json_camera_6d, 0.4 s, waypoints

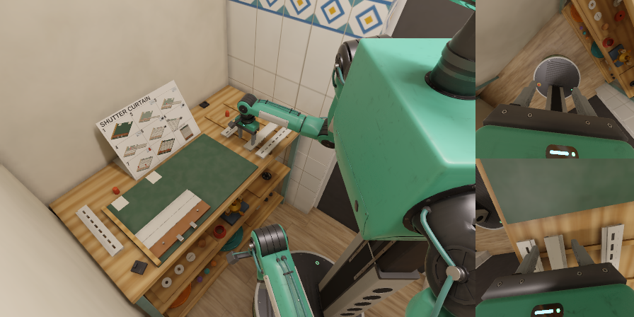R 44 -94 1281, 1 66 75, -77 -47 43, 67. L 74 336 787, 0 66 75, 0 -75 66, 74. Base. Camera 980, 0 -66 -75
{"right": {"position": [0.044, -0.094, 1.281], "rotation": [-0.636, 0.581, -0.508, -0.772, -0.471, 0.428], "gripper": 0.067}, "left": {"position": [0.074, 0.336, 0.787], "rotation": [-1.000, -0.005, -0.001, 0.003, -0.750, 0.661], "gripper": 0.074}, "base": [0.000, 0.000, 0.000]}

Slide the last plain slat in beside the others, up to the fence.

{"right": {"position": [0.091, -0.124, 1.323], "rotation": [-0.636, 0.583, -0.505, -0.771, -0.471, 0.428], "gripper": 0.067}, "left": {"position": [0.074, 0.336, 0.787], "rotation": [-1.000, -0.005, -0.001, 0.003, -0.750, 0.661], "gripper": 0.074}, "base": [0.000, 0.000, 0.000]}
